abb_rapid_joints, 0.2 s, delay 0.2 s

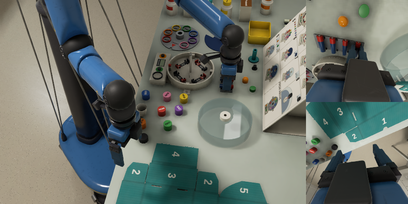R joints 34 8 102 0 -110 -34, 411 -442 144, 0 0 -100, 0 -100 0, 94. L joints -23 29 49 0 -78 40, 550 20 21, 0 0 -100, 30 -95 0, 13. Torso joints 833. Base. Camera 830 -1006 1113, -33 58 -75, 89 45 -5
T_ROB_R: MoveAbsJ [34.3,8.5,101.5,0.0,-110.0,-34.3], vmax, fine, tool0;
T_ROB_R: g_MoveTo 94.0;
T_ROB_L: MoveAbsJ [-22.5,28.8,49.2,0.1,-78.1,40.3], vmax, fine, tool0;
T_ROB_L: g_MoveTo 12.9;
Set_torso [833.0];
Set_base [0.0,0.0,0.0];

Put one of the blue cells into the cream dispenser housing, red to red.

T_ROB_L: MoveAbsJ [-22.9,25.3,67.0,-0.6,-92.1,35.2], vmax, fine, tool0;
T_ROB_L: g_MoveTo 8.1;
Set_base [-0.1,0.0,0.0];
